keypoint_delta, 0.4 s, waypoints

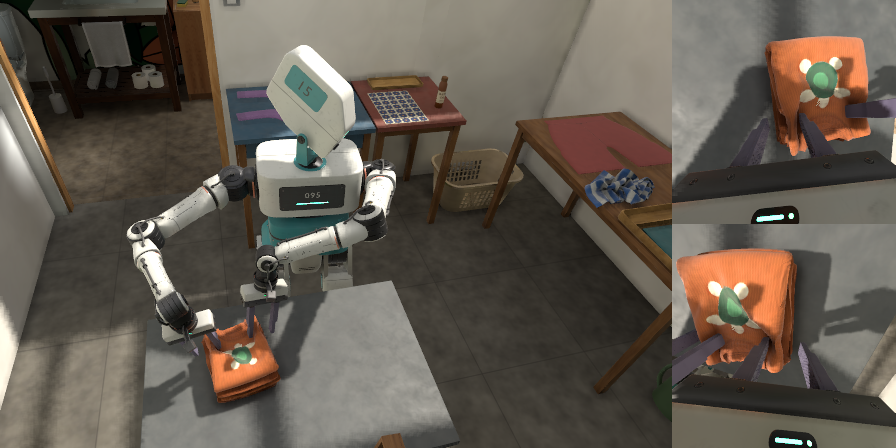R -309 1185 715, 15 97 17, -94 19 -26, 56. L -159 1185 779, -9 96 -25, -90 -19 -39, 56. Base. Camera 2069, 4 68 73, 100 -6 0

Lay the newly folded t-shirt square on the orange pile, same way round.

R494497498500500499500500499 L500500500 B500500500
